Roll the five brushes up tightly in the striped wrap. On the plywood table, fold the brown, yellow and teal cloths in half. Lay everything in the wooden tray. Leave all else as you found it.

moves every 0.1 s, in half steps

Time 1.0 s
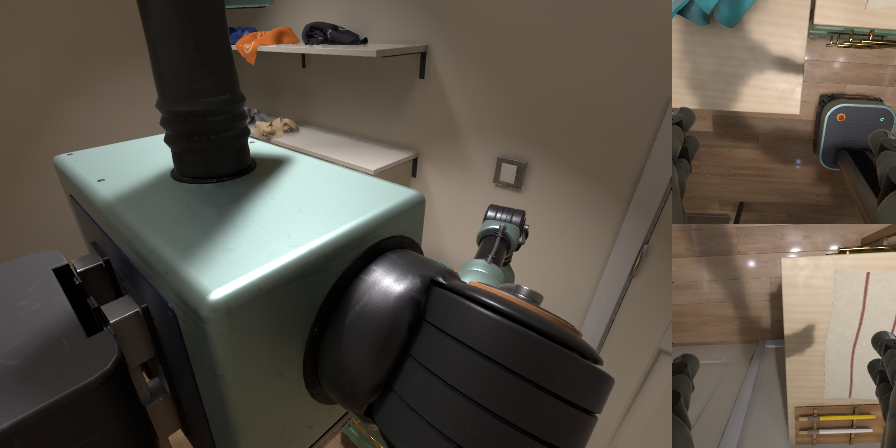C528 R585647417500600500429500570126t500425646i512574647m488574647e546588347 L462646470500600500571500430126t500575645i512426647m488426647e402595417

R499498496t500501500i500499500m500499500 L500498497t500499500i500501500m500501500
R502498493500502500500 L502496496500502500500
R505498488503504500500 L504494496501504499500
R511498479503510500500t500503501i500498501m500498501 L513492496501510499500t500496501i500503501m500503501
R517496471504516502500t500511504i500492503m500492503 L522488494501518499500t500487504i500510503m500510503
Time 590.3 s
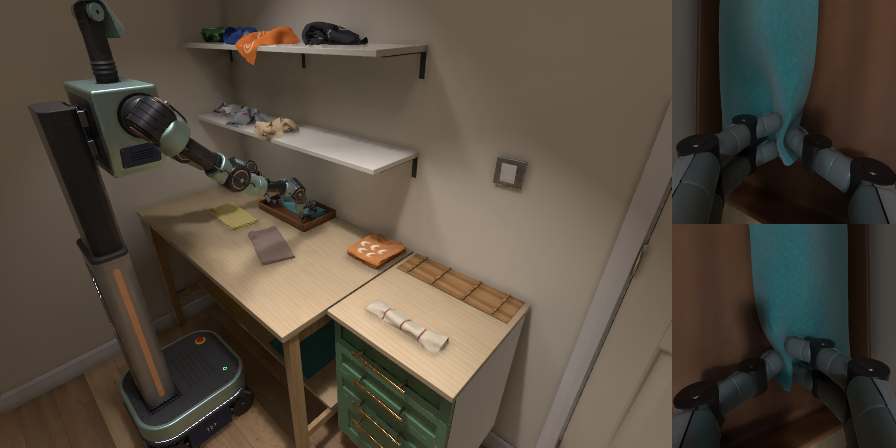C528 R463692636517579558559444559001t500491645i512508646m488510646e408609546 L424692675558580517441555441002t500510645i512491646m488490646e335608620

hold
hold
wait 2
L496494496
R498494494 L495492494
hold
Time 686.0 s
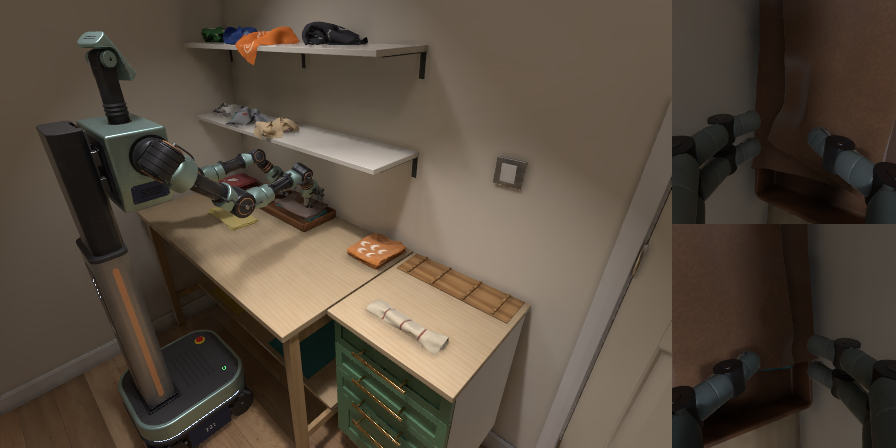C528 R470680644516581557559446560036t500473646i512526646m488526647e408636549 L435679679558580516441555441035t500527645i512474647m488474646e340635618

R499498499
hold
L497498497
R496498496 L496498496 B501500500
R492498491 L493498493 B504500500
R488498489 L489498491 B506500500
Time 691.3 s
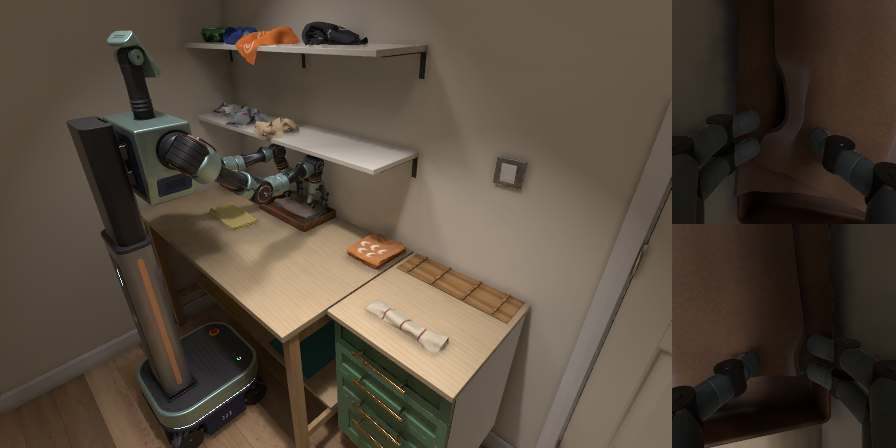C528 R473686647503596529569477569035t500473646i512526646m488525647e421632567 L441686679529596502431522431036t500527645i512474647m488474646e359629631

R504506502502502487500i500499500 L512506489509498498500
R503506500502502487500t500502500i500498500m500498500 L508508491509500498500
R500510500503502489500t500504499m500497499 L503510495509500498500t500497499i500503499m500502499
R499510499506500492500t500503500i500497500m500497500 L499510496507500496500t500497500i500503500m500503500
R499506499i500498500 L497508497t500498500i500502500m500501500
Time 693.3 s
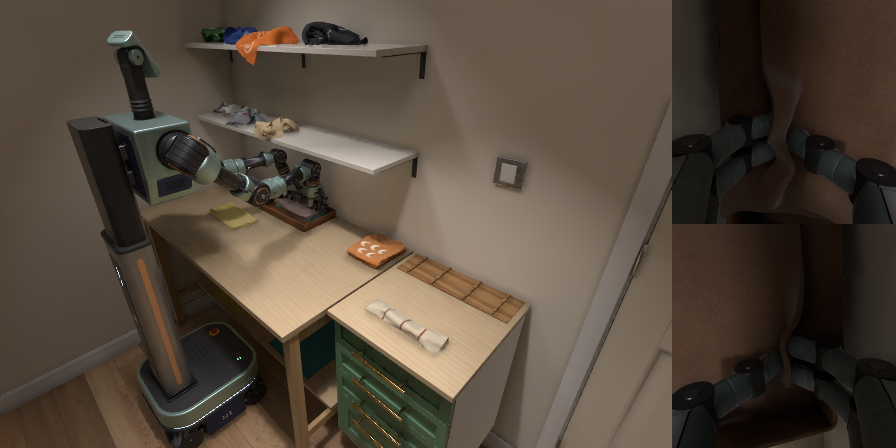C528 R473690647509595528568473568002t500491643i512511644m488510644e419633567 L442690677528596506431524432005t500510642i512489644m488488645e360630628

R497498497i500498500m500498500 Lt500498500i500502500m500502500
Rt500502500i500498500m500498500 Lt500498500m500502500
Ri500498500m500497500 Li500502500m500502500
Rm500498500 Lt500498500m500503500
Rt500500501m500499500 Lt500499500m500502499
Rt500499501i500500501 Lt500500501i500500501m500501500
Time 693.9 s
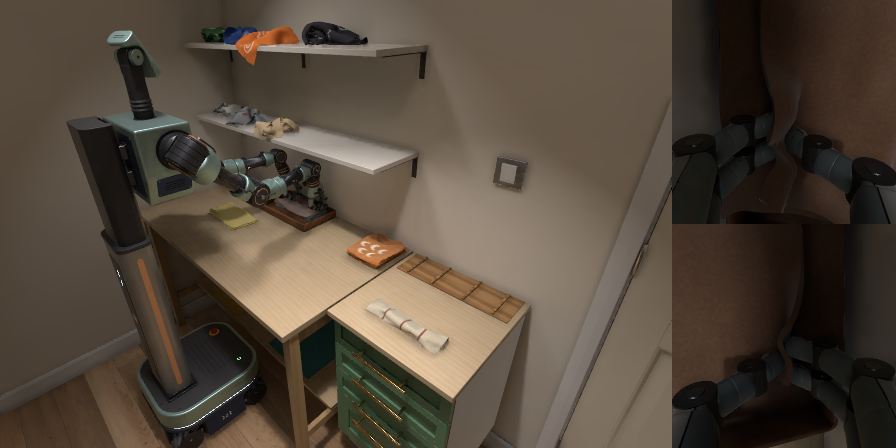C528 R473690647509595529568473568000t500492644i512509645m488509645e419634567 L442690677528596506431524432002t500509643i512490645m488490645e360630628

Ri500501501m500501501 Lt500501501i500499501m500499500
Rt500501500i500499500m500499500 Lt500499500i500501500m500501500
Rt500508497i500493498m500493498 Lt500492497i500507498m500507498
Rt500515492i500488495m500487494 Lt500485493i500512495m500512495
Rt500517491i500487494m500486494 Lt500484492i500513495m500513495
Ri500487494 Lm500512495
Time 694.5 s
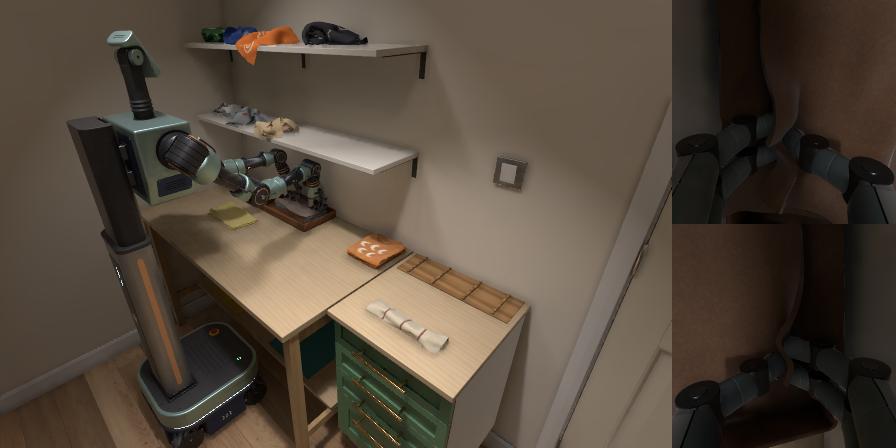C528 R473690647509595529568473568000t500494643i512507645m488507645e419634567 L442690677528596506431524432000t500507643i512492645m488492645e360630628

Li500513494m500512495
Lt500485492
hold
Ri500488495
hold
R496492496503500500500 L495494497499500496500
R493486493508498500500 L490486498498502489500
R488478487514496501500 L482476498497504479500
R483470481518496500500 L475470493497506473500
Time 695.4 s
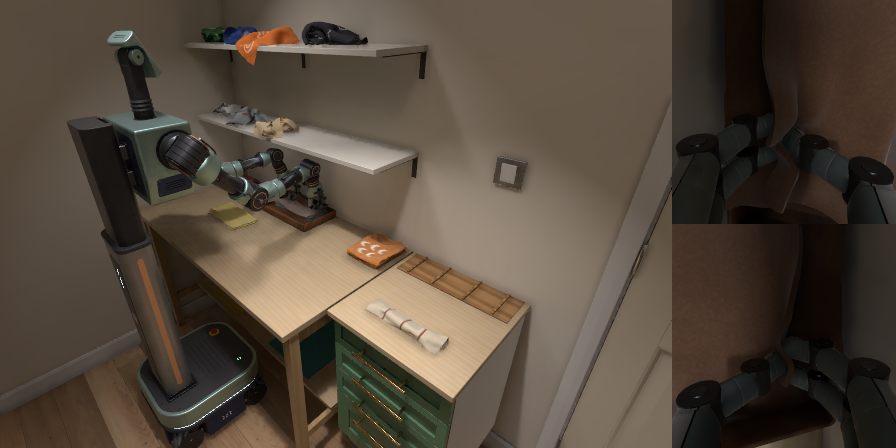C528 R472688646508594534567469567000t500494643i512507645m488506645e416638564 L440688677536593504432529432000t500507643i512492645m488492645e355636626

R480468478521496500500m500487494 L471468488500508473500
R480470478521494500500 L472468487501508475500
R480472478521494497500 L474472486501506477500
R480472478520494495500 L474474483503506479500
R479472476520494495500 L473472481504506480500
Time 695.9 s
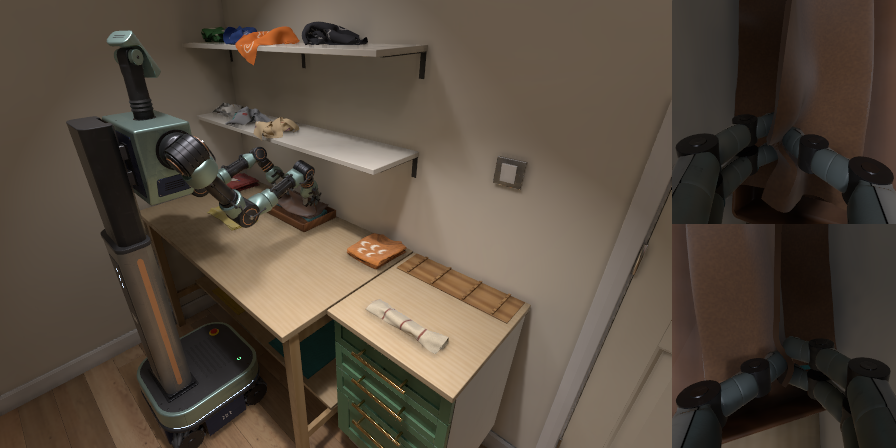C528 R467680641508586551564456564000t500494643i512507645m488506645e409648553 L434680674555584502436543436000t500507643i512491645m488492645e343648619

R479472476519494497500 L473472481504504483500
R479474476517494495500 L473472481504506483500
R479472476517494495500 L474472480504506483500
R477472477516494497500 L474472480504506483500i500514494
R477472477514496495500 L476472482505504485500
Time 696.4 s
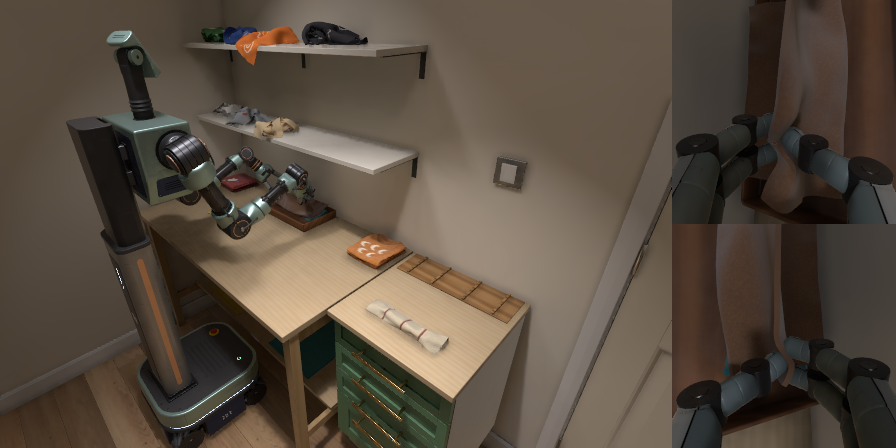C528 R461672635508575566558443558000t500494643i512507645m488506645e403655543 L427672668569572502442557442000t500506643i512491645m488492645e333654613

R480472478513496494500 L477472480506504486500m500512495
R480472478513496494500i500487494 L479472479505504488500
R480470478512496495500 L480470480505504488500
R483470481510496496500 L481470482506504489500
R488478487507498496500 L485478486503502492500t500485492
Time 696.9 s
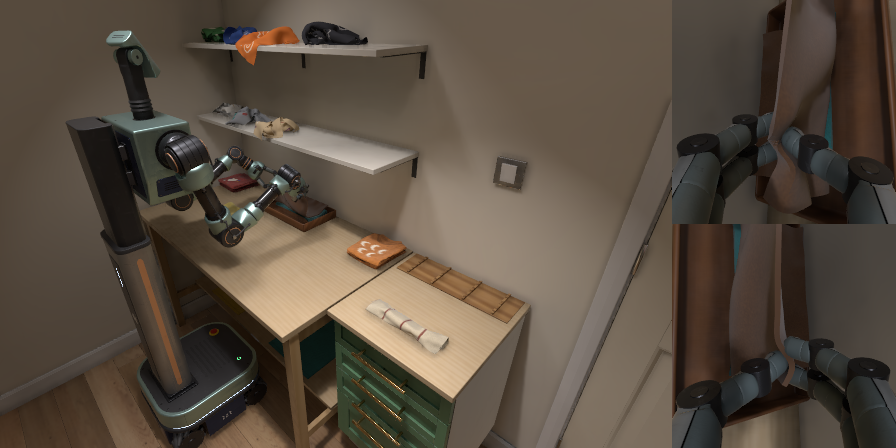C528 R456664630509566574553434553000t500494643i512507645m488506645e398658536 L422665663577564503447567448000t500506643i512491646m488492645e326658608

R492488491 L491486492
R495492497501500499500 L495492497501500499500
hold
hold
hold
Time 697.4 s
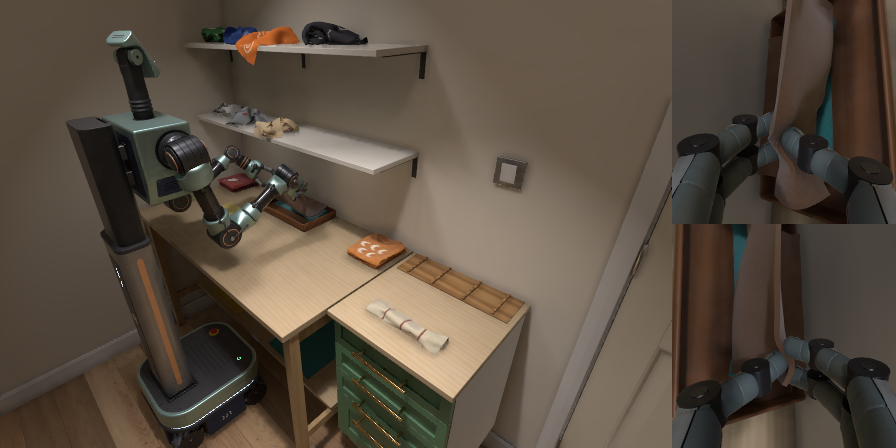C528 R455663629510565575552432552000t500494643i512507645m488506645e396658535 L421663662578562504448568448000t500506643i512491646m488492645e325658607

hold
hold
hold
hold
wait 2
R497496497503498500500 L499496499
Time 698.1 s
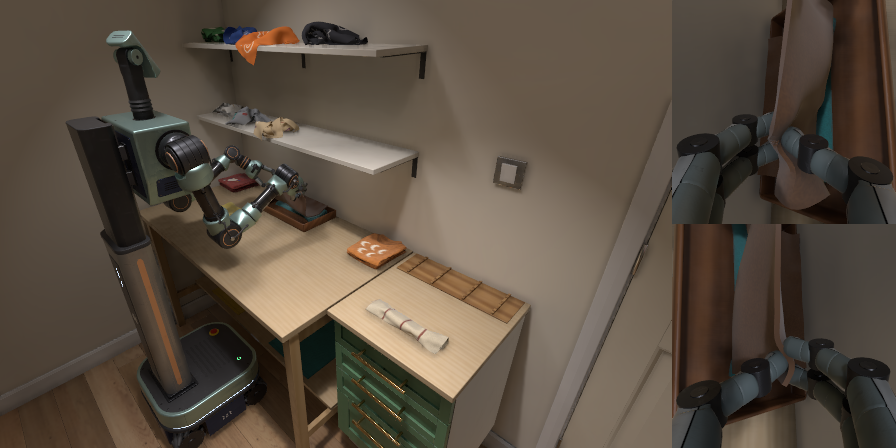C528 R454663629510565576552432552000t500494643i512507645m488506645e396658535 L421663662578562504448568448000t500506643i512491646m488492645e325658607

R496494496 L496492496500502497500
R495488491503500497500 L493488493502502496500
R492484491504500496500 L491486492502502496500
R489484491 L489484491502502496500
R491484490504498499500 L489484491503502495500
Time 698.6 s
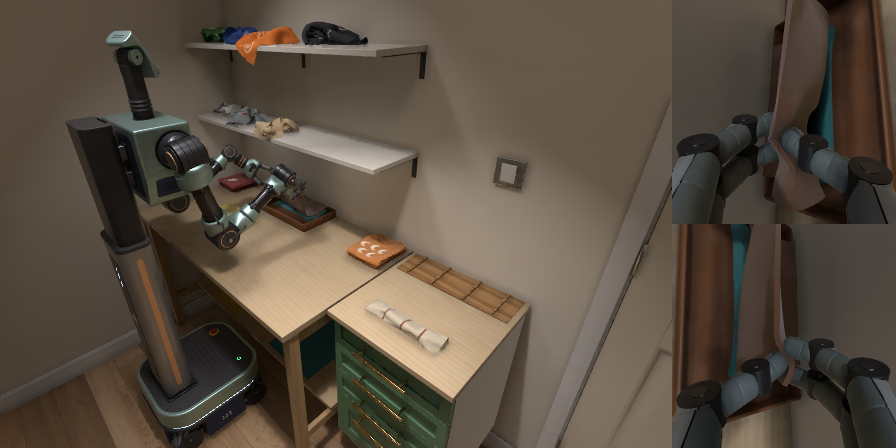C528 R453660627510562578550429550000t500494643i512507645m488506645e395659533 L419660661580560503450571450000t500506643i512491646m488492645e323659606

R492484491506498498500 L489484491
R492484491506498498500 L489484491502500496500
R491484490504498496500 L489482491503502495500
R491484490503498497500 L491484492503502495500
R493486493503498497500 L492488494
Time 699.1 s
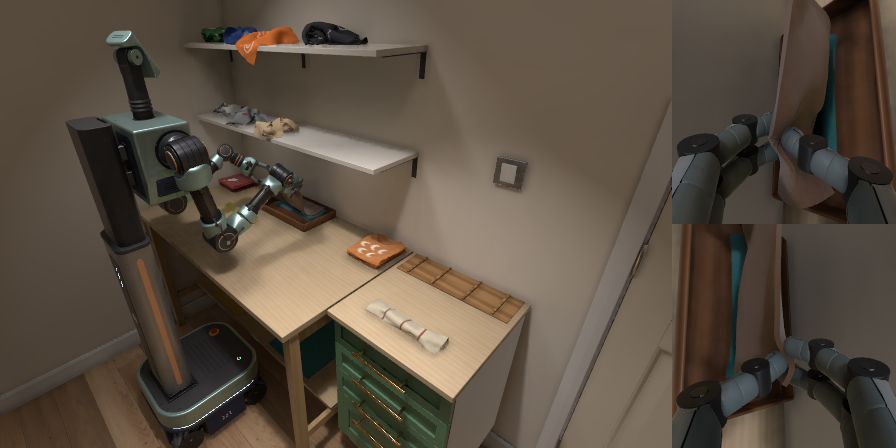C528 R451656625510559580548426548000t500494643i512507645m488506645e394660531 L417656659583556504452574452000t500506643i512491646m488492645e321659604

R496492496 L496492496501500499500
hold
hold
hold
hold
R497502497 L496502498499500501500
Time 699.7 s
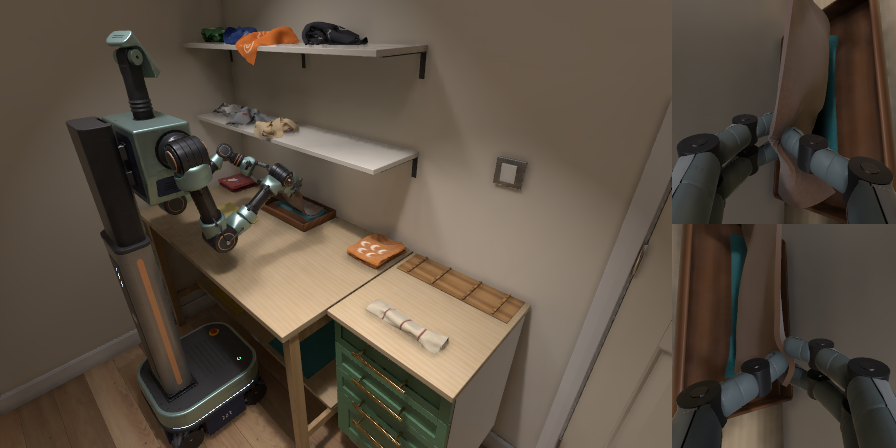C528 R451655625510558581547426548000t500494643i512507645m488506645e394660530 L417656658583556504453574453000t500506643i512491646m488492645e321659603

R499506499498500504500 L497506500497500503500
R499514499494502505500 L499514499494500505500
R501522499493502507500 L500522500494500508500
R500526500491502508500 L499526501492500509500
R500526500488502508500 L500524500491498511500
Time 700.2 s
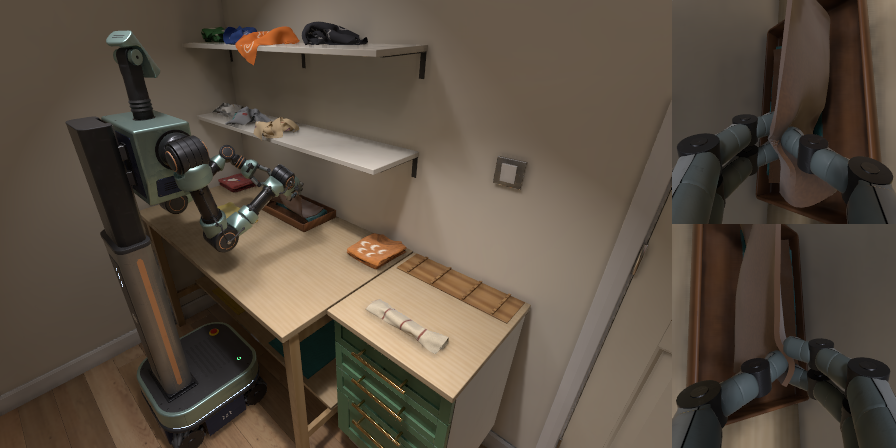C528 R451660625508563577551431551000t500494643i512507645m488506645e394660531 L417661658579561501448569449000t500506643i512491646m488492645e322659605

R501524501487502509500 L500524500492498512500
R501524501487502509500 L501524501492498512500
R504524502487502509500 L503524503491498514500
R504522504487502509500 L504522504491498514500
R503516503490502506500 L503516503494498511500
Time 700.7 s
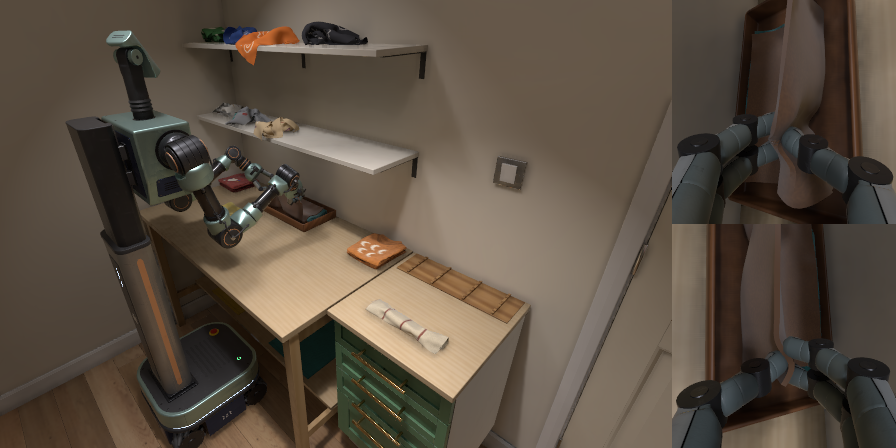C528 R452669626503573568558444558000t500494643i512507645m488506645e397658536 L418669659571571497441556442000t500506643i512491646m488492645e326658607

R501510501493502504500 L501510501495498507500
hold
hold
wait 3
R500498497 L499498501
hold
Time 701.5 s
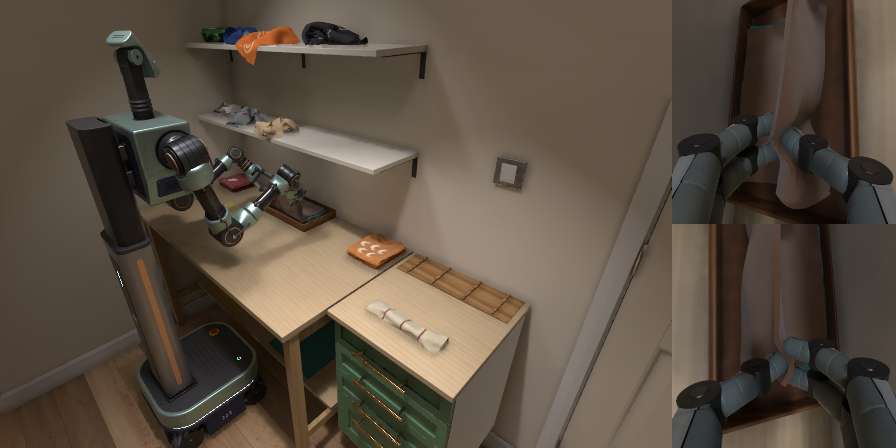C528 R452669626502575566559446559000t500494643i512507645m488506645e398658537 L418670660569572497441554441000t500506643i512492646m488492645e327657608

R500498497
hold
hold
R504498502501500499500 L501498501501500499500
R508500506503500495500 L507500507506500498500
R513502515503502492500 L512502516509498498500
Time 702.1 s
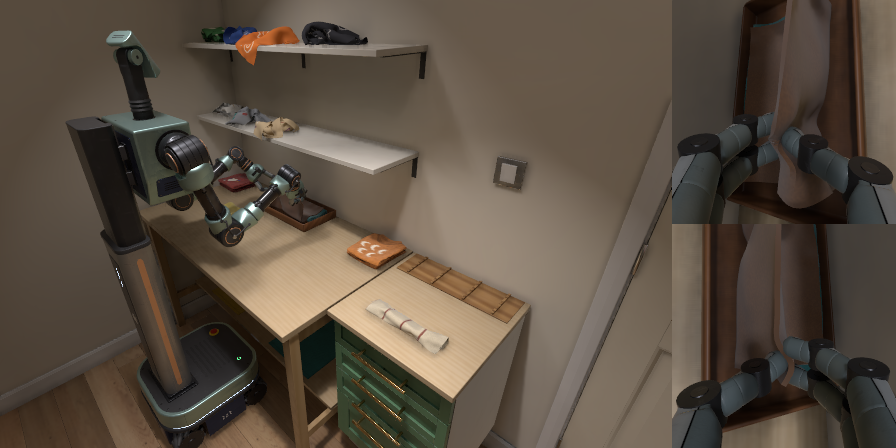C528 R453670627504574567558443558000t500494643i512507645m488506645e398658537 L419670661570571499441557442000t500506643i512492646m488492645e327657608

R519506521505504490500 L517506522510496496500
R521508524502504493500 L520508525
R521510524499502496500 L520510525504498502500
R521512524493504498500 L520512525501496507500
R521514524489506499500 L520514522499494511500
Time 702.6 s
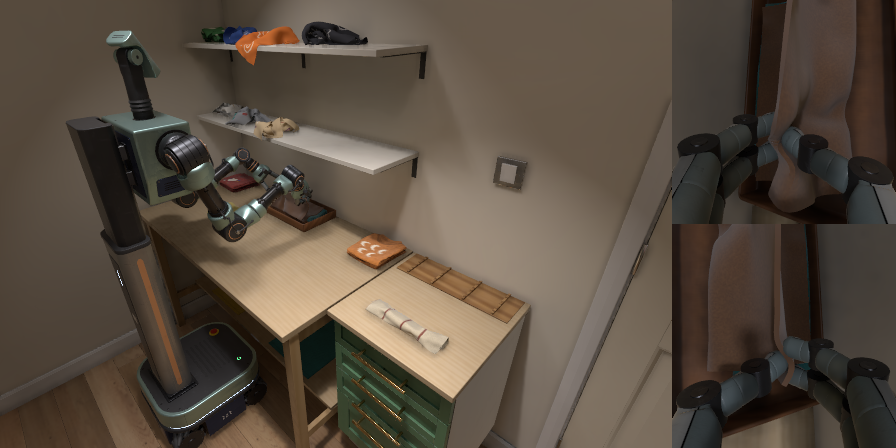C528 R459673634510575565558442558000t500494643i512507645m488506645e400656542 L425673668568573504442557442000t500506643i512492646m488492645e331655611

R518514524486506502500 L517516522499494514500
R518516524486506502500 L517516522499494514500
R518518524486506502500 L517516522498492515500
R518518524483506505500 L519518521498492518500
R519518521481504506500 L519520521496494520500
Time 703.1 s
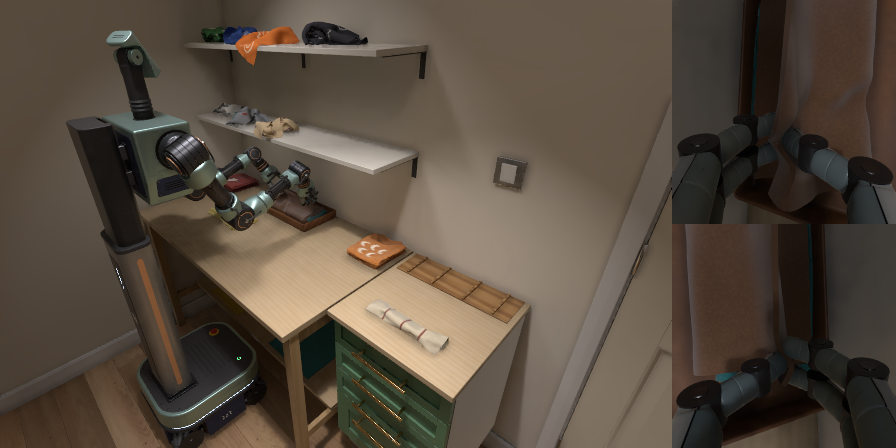C528 R464678640510583554562452562000t500494643i512507645m488506645e405650552 L430679674558581506438548438000t500506643i512492646m488492645e340650617

R519520521481504506500 L517520519495494521500
R519522521480504507500 L517520519494494524500
R519520521478504509500 L517520519494496524500
R519520521477504510500 L517520519493496525500
R517520519478502509500 L516518518492496524500
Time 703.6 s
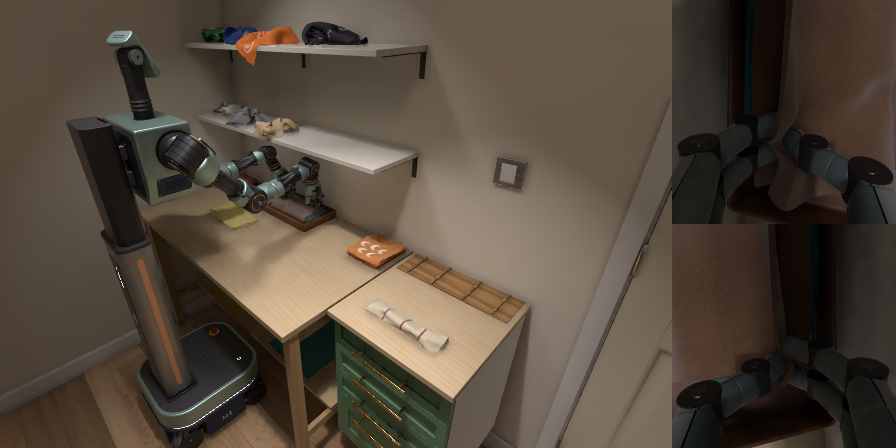C528 R470686647504594534568472568000t500494643i512506645m488506645e416638564 L436686680536593502432528432000t500507643i512492645m488492645e351639627

R513514512484502506500t500515492 L511512512495498518500
R507506505488502505500 L504506507497498511500
R501500499 L501500501
hold
L496498498500500500500
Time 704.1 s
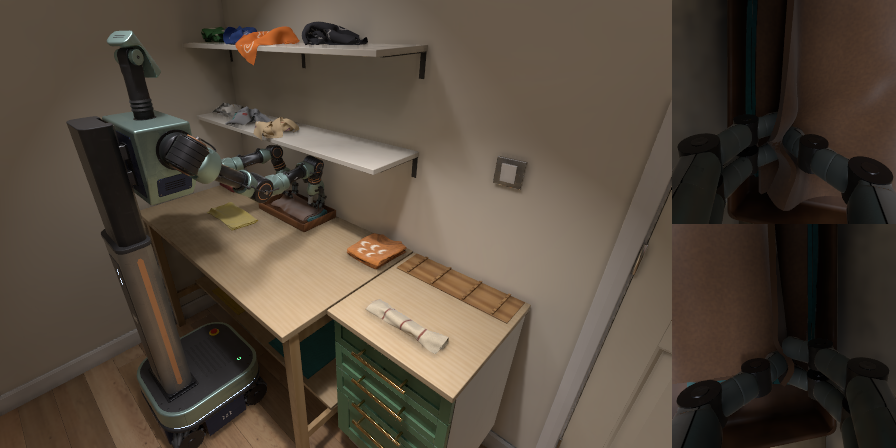C528 R471688648501596528569479569000t500495643i512506645m488506645e422630569 L437688681529596500431521431000t500507643i512492645m488492645e357631632

hold
hold
R500500500 L497500500
R500502500 L497502500
R501506499 L499506501
R501510499 L499510501
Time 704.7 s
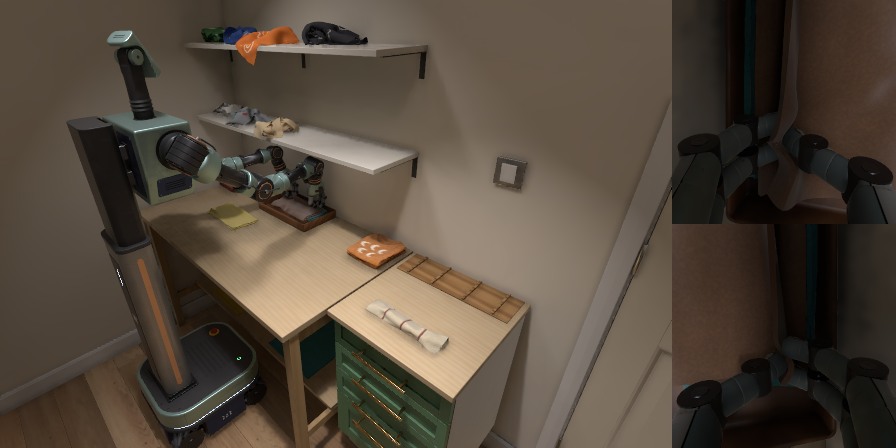C528 R472689649501596528569479569000t500495643i512506645m488506645e422629569 L437689682529596500431521431000t500507643i512492645m488492645e357631633

R501508499 L499508501
R500504497 L499504501
R499502496
L497498500
hold
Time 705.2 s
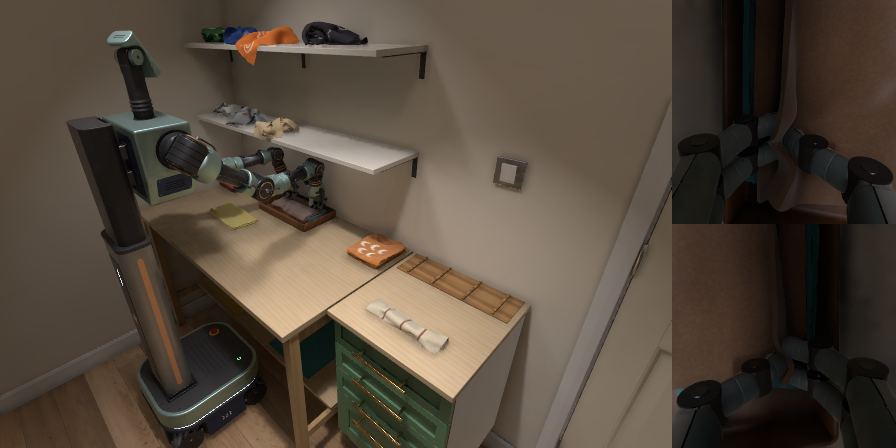C528 R472690649501596528569479569000t500495643i512506645m488506645e423629569 L437691682529596500431521431000t500507643i512492645m488492645e357630633

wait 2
R499498499
Rt500513493i500489495m500489495 L499498501t500486493i500512495m500511495
R501498499t500506497i500495498m500495498 L501498504t500493497i500506497m500506498
R503498500t500496501i500503501m500503501 L501496504t500504501i500498500m500497501
R503496500501500499500t500492503i500506502m500506502 L500496503501500499500t500507502i500495501m500495501
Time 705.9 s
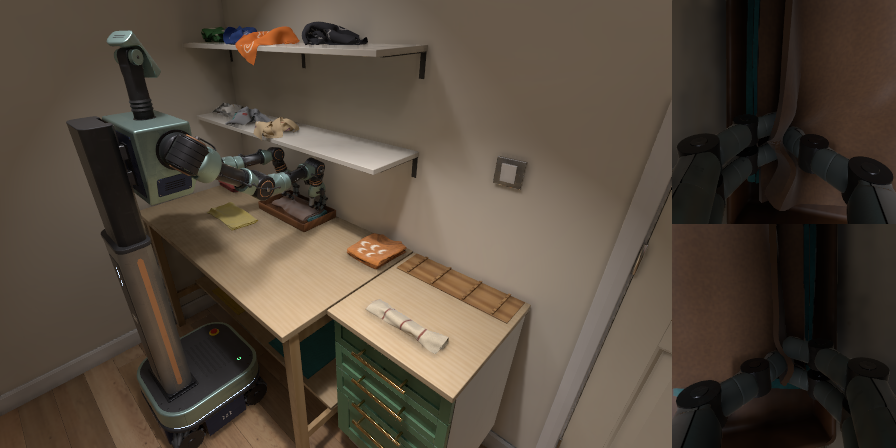C528 R473690649501596528569479569000t500493643i512507645m488507645e424628570 L438691683529596500431521431000t500507643i512491646m488492645e358629634

R500496500t500490503i500508502m500509502 L500496503t500510502i500492501m500492501
R497496500503500497500t500491502i500507501 L500496500503500497500t500510502i500493501m500493501
R499496501t500491501i500505500m500506500 L500494500t500510502i500494501m500494501
R497496500503500497500t500493500 L500496500503500497500i500497500m500497500
R499492499503500497500t500492500i500503500m500505500 L500494500503500497500t500507500i500497500m500497500
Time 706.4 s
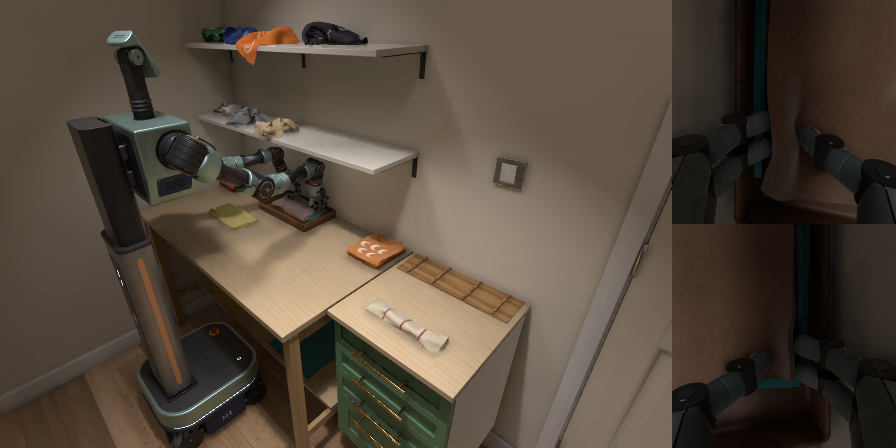C528 R473690650503595530569476569017t500481646i512516646m488515647e423629569 L439690684531595502431524431020t500520646i512483647m488483647e357629634

R497494497503500497500 L497494497502500496500
R497490497506500498500t500494500i500504500m500504500 L497488497503502495500t500506499i500497500m500496500
R497486497507500496500 L497486497505502493500t500502500
R497482497510498494500t500498500i500504500m500503500 L497484497506500492500t500499500i500497500m500496500
R497480497512498492500t500502500 L497480497508500488500m500498500
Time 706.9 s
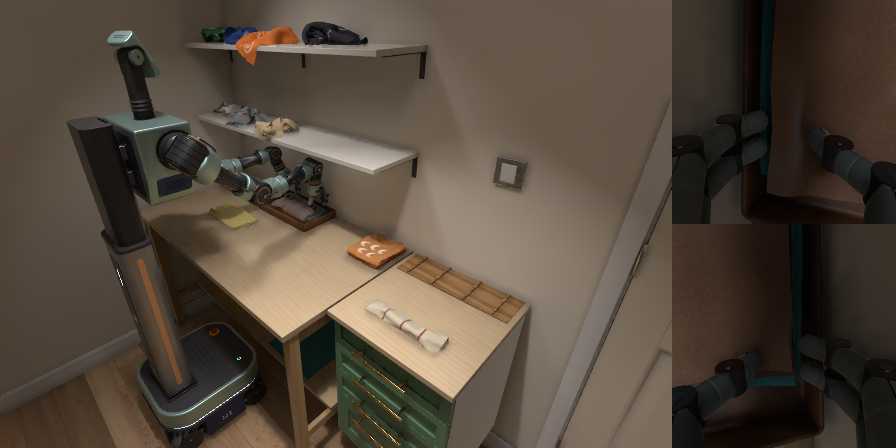C528 R473687650506593535567470567029t500474646i512520647m488520647e420634566 L439687684536593505432530433029t500526646i512479647m488479646e355634631

R496478496512498492500i500503500m500502500 L497478497508502488500i500498500m500498500
R496478496512498492500 L496478496508502488500
R495478494513498494500m500501500 L495478494506502486500
R495478494513498494500m500501500 L493478495505502488500
R495480494510500496500 L495480497505502490500
